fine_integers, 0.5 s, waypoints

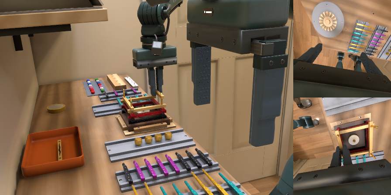R 467 -263 82, 0 0 -100, 100 1 0, 7. L 532 207 201, 0 0 -100, 0 -100 0, 110. Base. Camera 695 470 322, -25 -91 -32, -96 28 -6
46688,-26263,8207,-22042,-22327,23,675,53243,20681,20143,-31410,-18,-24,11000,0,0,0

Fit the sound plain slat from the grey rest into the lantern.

46687,-26283,6957,-22056,-22335,-14,0,53247,20683,20140,-31411,-19,-22,11000,0,5,1
